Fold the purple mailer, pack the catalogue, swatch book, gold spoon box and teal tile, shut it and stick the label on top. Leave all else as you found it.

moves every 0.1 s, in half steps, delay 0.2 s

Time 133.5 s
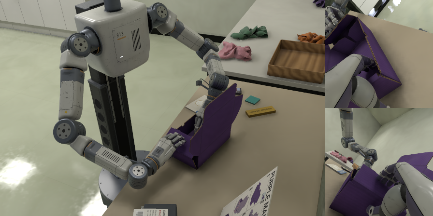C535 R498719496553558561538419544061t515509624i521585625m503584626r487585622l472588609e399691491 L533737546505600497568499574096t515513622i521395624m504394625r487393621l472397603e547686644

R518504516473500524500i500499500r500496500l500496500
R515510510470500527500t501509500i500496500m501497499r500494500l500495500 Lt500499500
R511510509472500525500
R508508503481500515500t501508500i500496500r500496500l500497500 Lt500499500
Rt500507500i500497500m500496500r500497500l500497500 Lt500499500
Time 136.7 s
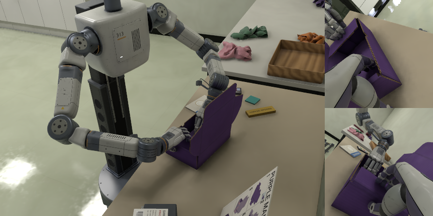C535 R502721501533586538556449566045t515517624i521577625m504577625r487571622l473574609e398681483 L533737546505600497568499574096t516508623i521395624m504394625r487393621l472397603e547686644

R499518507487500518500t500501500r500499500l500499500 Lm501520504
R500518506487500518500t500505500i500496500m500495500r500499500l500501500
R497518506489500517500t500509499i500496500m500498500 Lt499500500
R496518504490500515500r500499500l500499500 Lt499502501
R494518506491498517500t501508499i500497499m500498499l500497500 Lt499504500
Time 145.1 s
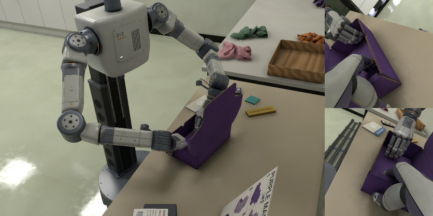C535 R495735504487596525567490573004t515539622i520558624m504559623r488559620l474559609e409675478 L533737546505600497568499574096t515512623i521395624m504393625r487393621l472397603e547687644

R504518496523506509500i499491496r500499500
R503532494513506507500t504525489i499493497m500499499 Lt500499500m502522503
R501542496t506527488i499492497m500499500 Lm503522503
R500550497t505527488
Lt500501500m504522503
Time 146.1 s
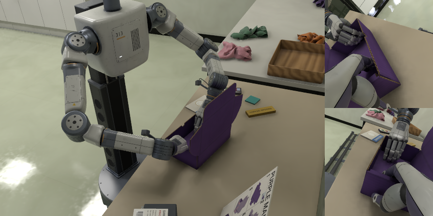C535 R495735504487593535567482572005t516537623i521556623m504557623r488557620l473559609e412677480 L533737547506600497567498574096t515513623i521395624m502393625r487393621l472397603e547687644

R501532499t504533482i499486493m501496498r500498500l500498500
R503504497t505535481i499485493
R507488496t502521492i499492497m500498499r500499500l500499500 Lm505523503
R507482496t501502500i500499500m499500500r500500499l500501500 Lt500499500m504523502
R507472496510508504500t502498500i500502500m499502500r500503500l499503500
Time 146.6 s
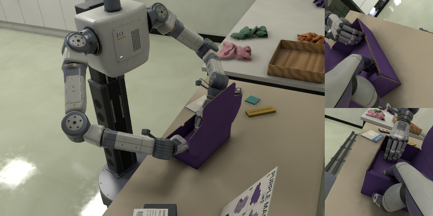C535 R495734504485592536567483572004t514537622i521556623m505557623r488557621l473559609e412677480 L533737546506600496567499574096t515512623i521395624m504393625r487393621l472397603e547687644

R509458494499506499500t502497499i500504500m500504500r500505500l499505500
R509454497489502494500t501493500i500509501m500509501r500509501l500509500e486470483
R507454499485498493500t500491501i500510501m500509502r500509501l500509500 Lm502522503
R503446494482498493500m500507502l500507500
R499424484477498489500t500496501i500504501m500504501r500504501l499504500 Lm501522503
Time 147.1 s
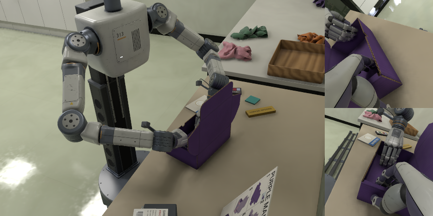C535 R496725504487593533568484571017t515531623i521562624m504563623r488563621l473566609e410674478 L533737546506600497567499574096t515512623i521395624m505394625r487393621l472397603e547687644

R496426482480498489500m500502501
R497458489
R501492496497500500500i500501500 Lt500500499
hold
R504504499
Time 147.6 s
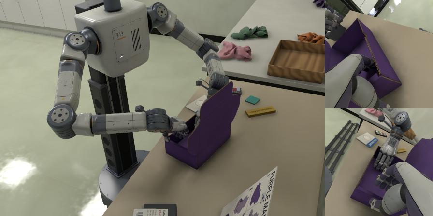C535 R495710501494598519566490574029t515525624i521568626m504569625r488569622l473571609e405665473 L533737546505600497567499574096t515512623i521395624m504394625r487393621l472397603e547686644

Lt500499500
Lt500498501
Lt501497501
hold
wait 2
Lm501521503
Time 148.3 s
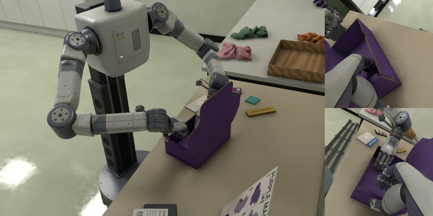C535 R496711501494598519566490574029t515525624i521569625m504569625r488569622l473571609e405665473 L533737546505600497568499574096t516508623i521395624m504394625r487393621l472397603e547686644

hold
hold
hold
Lm501521504
hold
Lt499500500
hold
Lt499501500m502521503
Lt500503500
Lt500504500
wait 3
R504486490509508489500t500493500i500507500m500507500r500508500l500507500
R507470482517518478500t500482500i500517500m500518500r500513500l500515501
R509462475520522472500t500483500i500516500r500514500l501513501
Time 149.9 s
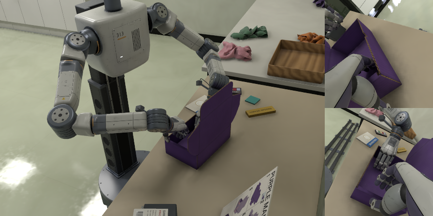C535 R496711501494598519566490574029t515525624i521569625m504569625r488569622l473571609e405665473 L533737546505600497568499574096t515513623i521395624m504394625r487393621l472397603e547686644

R513464470520522472500r500511500 Lt500499500
R516466468519522473500l500504499
R519466465519522473500e469508508
R519466465519520473500e473510510 Lm501521503
R519468465520520472500e476516513
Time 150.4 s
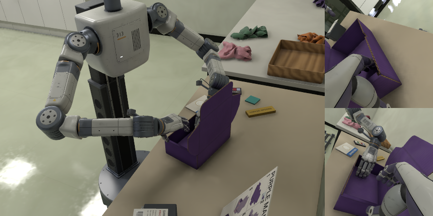C535 R499701495521592533573463558064t515508624i521586625m504586625r488586622l473586610e394668475 L533737546505600497568499574096t515512623i521395624m504393625r487393621l472397603e547686644

R519470465521522473500e479522515 Lt500499500
R521470465520522475500
R523470466519522473500
R523472466519522473500 Lt500499500
R523472466519522473500 Lt500498500
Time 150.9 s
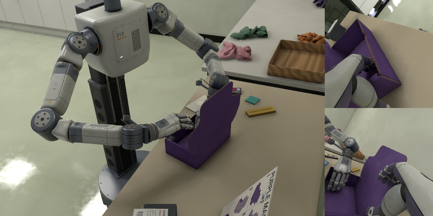C535 R504691486549577541569437535065t515507624i521586625m504587625r488586622l473589609e388672478 L533737546505600497568499574096t515511623i521395624m504394625r487393621l472397603e547686644

R524472468520520472500 Lt500498500
R527472471520520472500e517556537 Lt500498500
R530474473519522473500e526568550
R528480483519522473500e531572560
R528490495517520475500 Lm502520503
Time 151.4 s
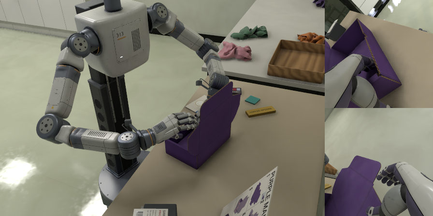C535 R510682478574553541555417510065t515507624i521586625m504587625r488586622l473589609e389683486 L533737546505600497568499574096t515509623i521395624m504394625r487393621l472397603e547687644

R537496520513512485500
R549500544506506494500 Lt501500500
R555502556
R552504556499500499500t500501500m500499500l500499500
R532504536492496491500e527516516
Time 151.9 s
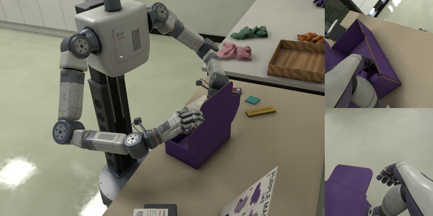C535 R518677480587535535540409492065t515507624i521586625m504587625r488586622l473589609e397696497 L533737546505600497568499574096t515508623i521395624m504394625r487393621l472397603e547686644

R510506518486492483500t499502500r500499500l500499500e524518521
R499506507482492479500t499508500i500496500m500499500r500495500l500495500
R499506507480492477500t499516499i500492500m500497499 Lm502519503
R500506506479490476500t499526497i500487499m500494499 Lt500499500
R499508504479490476500t499533495i501484499m500493499
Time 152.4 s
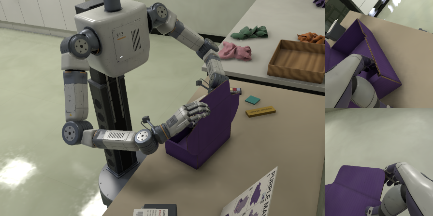C535 R523677489589529536530405501065t518506624i520587625m504586625r488585622l473587609e403701502 L533737546505600497568499574096t516508623i521395624m504394625r487393621l472397603e547686644

R497510503476488476500t497521497i501489500m500496500 Lt499500500
R497512503473486476500t495511498i501490500m500496500r500498500l500499500
R499512501473486476500t495498500i501495500m500499500r500499500
R499514501473486476500t494489502i501500500m500501500e534488486
R500514500475486480500t494482503i501504501m500503501l500501500
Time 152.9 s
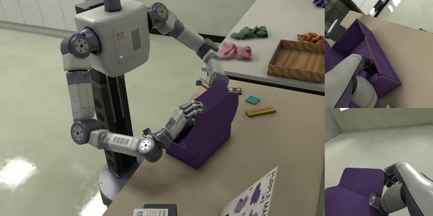C535 R521677491590517540509403522031t521532622i520577625m504579625r488581622l473583609e411703505 L533737546505600497568499574096t516508623i521395624m504394625r487393621l472397603e547686644

R501514499476486484500t494482503m500501501r500499500l499500500
R501514499477488486500t493482501
R503514497477488486500t492484501i501498500m500498500r500498500l500498500
R501514496476488487500t491484500
R500514497477490489500t491486500
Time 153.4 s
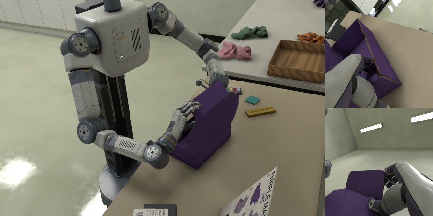C535 R520679493587511548489410541042t520523624i520580626m504579625r488580622l472582609e418699502 L533737546505600497568499574096t515508623i521395624m504394625r487393621l472397603e547686644

R496530501486494491500t490486499i502498499
R490546504
R494554503t491487499
R500554497e499502501
R506548492t499503500i501496500m500499500r500496500l500495500 Lt501500501
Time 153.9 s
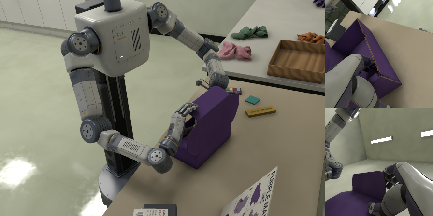C535 R518683494584511553478417552050t515515624i521581625m504578625r488579622l473581609e422697501 L533737546505600497568499574096t515508623i521395624m504394625r487393621l472397603e547686644

R507542490t502515499i500492500m500496499
R509530492t503526496i500486499m500493499
R501516493t503527494i500484498m501491498r500496499 Lt500499500
R478500480t500490501i500499500m501500500r500502499l500504500
R452490466t499481503r500504499
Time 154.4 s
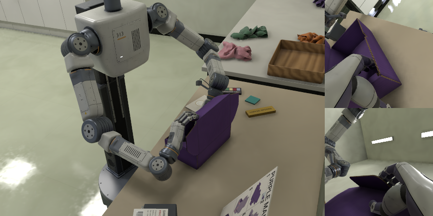C535 R518692494584510553478418552039t515525623i521579625m503578625r487577622l473576609e423698501 L533737546505600497568499574096t516509624i521395624m504393625r487393621l472397603e547687644

R458490469i500505501m500505501r500505500 Lm502520504
Ri500501500m500502500r500502500 Lt499503500
Lt499504500
Ri500497500 Lt499504499
R506502497r500499500 L504504499500500500500
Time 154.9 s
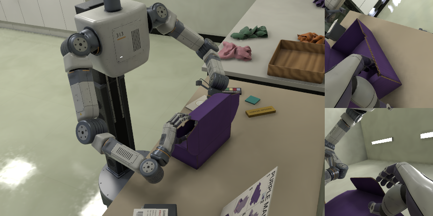C535 R511690489584511553478418552049t515517624i521581626m504579625r487579621l473580609e417698500 L533737546505600497568499574096t516509623i521395624m504394625r487393621l472397603e547686644

Ri500495499
L503504497
R500502500i500495499 Lm500504500
Ri500496500 Lm500501500
Ri500499500 Lt501498501m500498499
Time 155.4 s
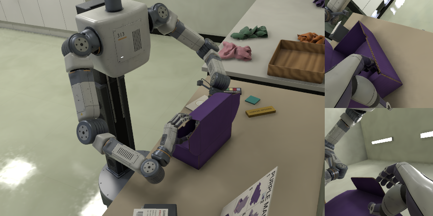C535 R512690489584511553478418552048t515516624i521579625m504578625r487579621l473580609e418698499 L534737546504600494567502574096t515514622i521395624m505407628r487393621l472397603e547687645

R483500489494502500500t500503500m500499500r500495500l500496500 Lm500496499
R445494464482508498500t501517497i500494499m500495499 Lm500494499
R427496446472512497500t502527494i500488498m500492498r500497500l500497500 Lm500493499
R445508447468514495500t502526493i500487498m500492498 Lt499500500m500492499
R478522457468512495500t500490502i500503501m500498501 Lm500491499
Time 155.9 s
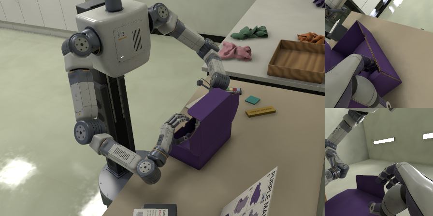C535 R507690486586514550479421557043t515520624i521575625m504579625r487575621l473577609e413697498 L534737546505600495567500574096t516512623i521395624m505403627r487393621l472397603e547686645

R496530462468512496500i500508502 Lm500492499
R507534465468514496500e494486483 Lm499493499
R513538468468514495500 Lm499494499
R519538470468514495500
R527536476469514497500
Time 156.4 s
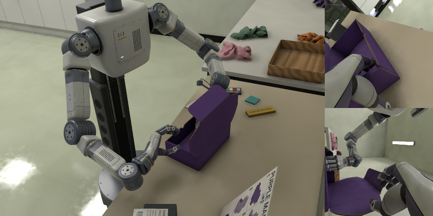C535 R500695474591522534485442580037t515522624i521573625m504574625r487575621l473577609e406694494 L534737546505600496567499574096t515512623i521395624m505394625r487393621l472397603e547686645

R533530488469514497500 L500502500
R533520496468514496500 Lm499500500
R524510502473512496500
Lm500501500
R503502500497502500500 Lm500502500
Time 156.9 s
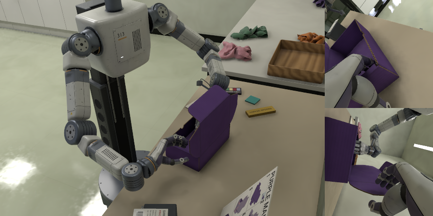C535 R507703468595526515494468595039t515520624i521574625m504574625r487575621l473577609e408693493 L534737546505600497568499574096t515512623i521395624m504391625r487393621l472397603e547687645

hold
Lm500503501
hold
Lm500503501
R499498501 Lm501504501
R496498501
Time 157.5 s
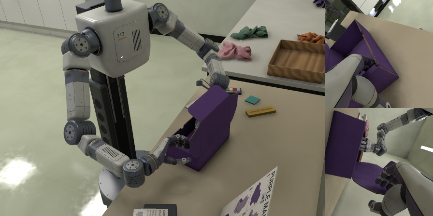C535 R509704468596526510496474597039t515520624i521574625m504574625r487575621l473577609e407694494 L533737546505600497568499574096t515512623i521395624m503392625r487393621l472397603e547687644

hold
hold
Lm500503501
hold
R504502504 L500506500
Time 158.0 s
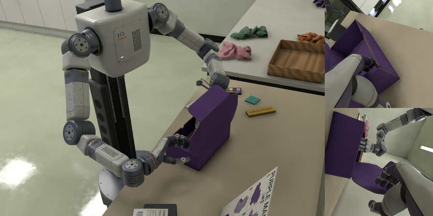C535 R508703469596526510496474597039t515520624i521574625m504574625r487575621l473577609e406694494 L533737546505600496568499574096t515512623i521395624m504394625r487393621l472397603e547687645

R522502523497494497500 L499520499
R536504543494490494500 L497536497
R515502550496492496500 L499536499m500500501
R483504548e459516518 L500534503m499498502
R468506553 Lm499497502
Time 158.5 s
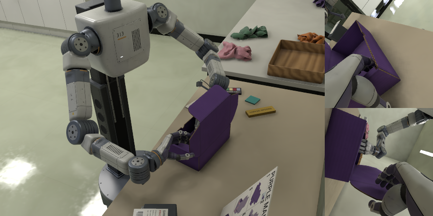C535 R512703475596523514491477597040t515520624i521574625m504574625r487575621l473577609e409695495 L533738545504600493568502574096t515512623i521395624m505397624r487393621l472397603e547687645

R475504563t500502500 Lm498496503
R495502572 Li500499500m498495503
R516502574t500505500 Lm498493503
R538504567t500506500 Lm498492502
R553504554t500507500 Lt501500500m498492502
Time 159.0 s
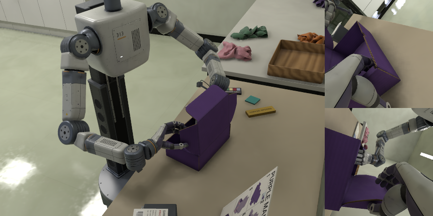C535 R507704492596524514491477597044t515515624i521574625m504574625r487575621l473577609e398700502 L533738545503600492568504574096t515512623i521395624m505398624r487393621l472397603e546687645

R562502534 Lm498491502
R565502517t501507500
R562502501 Lm498490501
R550504491e543490486 Lm498489500
R530502488e524492487 Lm497489500
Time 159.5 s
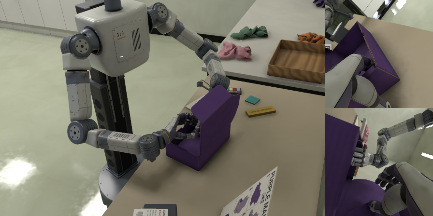C535 R521704503596523515491477597038t515522625i521574625m504574625r487575621l473577609e406704507 L533738545503600491568505573096t515512623i521395625m505397626r487393621l472397603e546687645

Rt500499500 Lm497489500
Rt499498500 Lt499500500m498490500
Rt499497499
Rt499496499 Lm500495501
Rt499496500 Lm501498501
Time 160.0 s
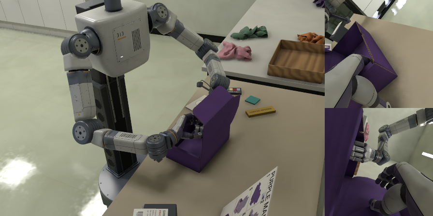C535 R525704502596523515491477597036t516523624i521574625m504574625r487575621l473577609e412702505 L533738545503600491567504574096t515513623i521395624m502389625r487393621l472397603e546687646

R503504494t499496500 Lt500498501m502504502
R506506492t499496501 Lt500497501
Rt499496501 Lt500496501m502509503
R504504493 Lm503512503
Rt500496500 Lt500495501i501501500m503514503
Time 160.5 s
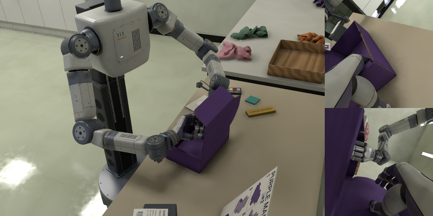C535 R526704501596523515491477597038t515521624i521574625m504574625r487575621l473577609e412702505 L533739545504600493567503574096t515515622i521393624m502381624r487393621l472397603e546688645

Rt500496500 Lt500494502m503517504
Lm503520503
Rt499496501 Lt500493502i501500500m503522503
Lm503522503
Rt499496501 Lt500493502m503522503
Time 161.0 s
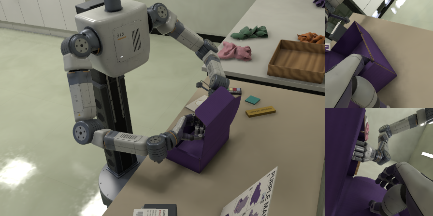C535 R526704501596523515491477597039t515520624i521574625m504574625r487575621l473577609e412702505 L533738545503600492567503574096t515514622i521395624m503385623r487393621l472397603e546688645

Lm503521503
Lm502521503
Rt499496500 Lt500494502i500498499
Lt500494502
Lt500494502i500497499m501517504
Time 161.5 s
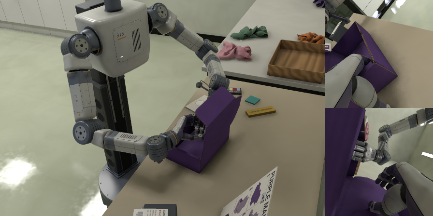C535 R525704501596523515491477597040t515519625i521574625m504574625r487575621l473577609e412702505 L533738544503600492567504574096t515512623i521396625m505393624r487393621l472397603e546688645

hold
Rt499497500 Li500496498
Lm502514504
R509500486503498506500t499498499 Lt500497501i500499500m501513504
R514498469508496511500 Li500499500m501512504
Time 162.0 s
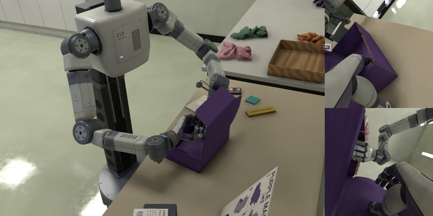C535 R525704501596523515491477597041t515518625i521574625m504574625r487575621l473577609e412702505 L533738544503600492567504574096t515510624i521395624m504396625r487393621l472397603e546688645

R516496468508496511500 Lt500498500
Rt500498500 Lt500499500m501511503
R489502520
R461500558t500497501 Lt501500500m501510504
R432498565 Lm501509504
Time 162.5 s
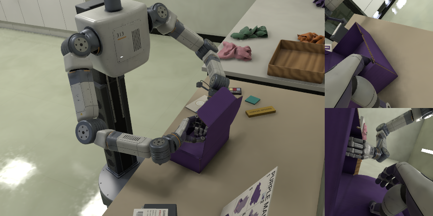C535 R527703497594528518490472596040t515519624i521574625m504574625r487575621l473577609e416699501 L533738544503600491567504574096t515509624i521395625m504396625r487393621l472397603e546688645

R413496546t500500501
R432498522t500502500e426502511 Lt501500500m501508503
R472500505
R499504499t500502500 Lm501507502
R506504497 Lt500501500
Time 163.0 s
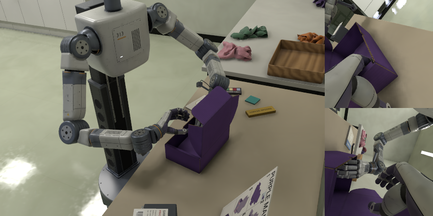C535 R510702509594529517491472596042t515517625i521574625m504574625r487575621l473577609e397704507 L533738544503600491567505574096t515509624i521395625m504396626r487393621l472397603e546688645

Lm501506502
Lm501506502
Lt501501499m501505502
Lt501502499
Lm501504503
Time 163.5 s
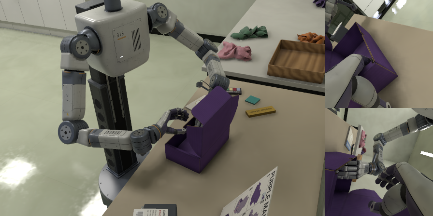C535 R510702509594528518490472596040t515519625i521574625m504574625r487575621l473577609e396703507 L533738544503600491567504574096t515510624i521395625m504396625r487393621l472397603e546687645

hold
Lm500504503
hold
Lm500503503
Lt500500499
hold
Lt501499500
Lt501498501m500503503
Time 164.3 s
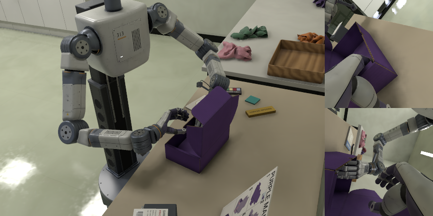C535 R510702509594528518490472596040t515519625i521574625m504574625r487575621l473577609e396703507 L533738545503600491567505574096t515511623i521395625m504395625r487393621l472397603e546687645

Lt500500501m500502502
hold
hold
Lm501502502
Lt500499500
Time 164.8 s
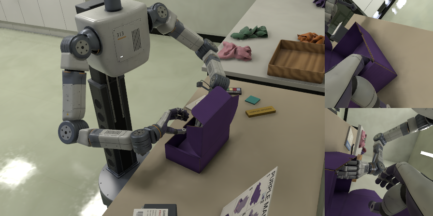C535 R510702509594528518490472596040t515519625i521574625m504574625r487575621l473577609e396703507 L533738545503600491567504574096t515510623i521395625m504395625r487393621l472397603e546687645

Lm501501502
hold
hold
hold
Lt501498500
hold
hold
Lm500501502
hold
hold
hold
hold
hold
Lm500501503
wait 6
Lm500500502
hold
hold
hold
hold
hold
Lm500500501
hold
hold
hold
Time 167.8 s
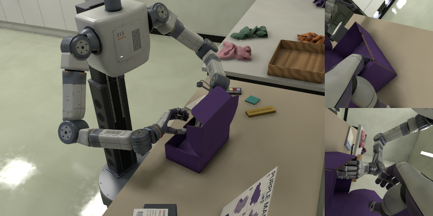C535 R510702509594528518490472596040t515519625i521574625m504574625r487575621l473577609e396703507 L533738545503600491567504574096t516509623i521395625m504394625r487393621l472397603e546687645

hold
Li500498499
hold
hold
Lm500500503
Li500496499
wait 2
Li499500500
Li500501501
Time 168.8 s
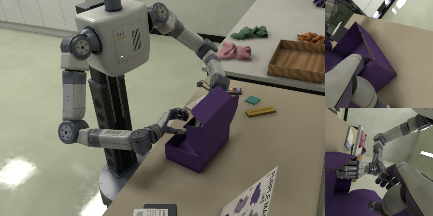C535 R510702509594528518490472596040t515519625i521574625m504574625r487575621l473577609e396703507 L533738545503600491567504574096t516509623i521394624m504394625r487393621l472397603e546687645

hold
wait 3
R494502497500504514500t500490500i500511500m500511500r500511500l500511500 L499488501
R486502497500510528500t500478500i500523500m500521500r500518501l499521497 L499444501
R480502494500514537500t500471498i500528499m500529500r500530500l499525493 L501402496t500502500m501501500
R477502494500514537500t500477498i500519499m500523499 L501390501503500497500t499492502i500508501m500506498r500507500l500505503
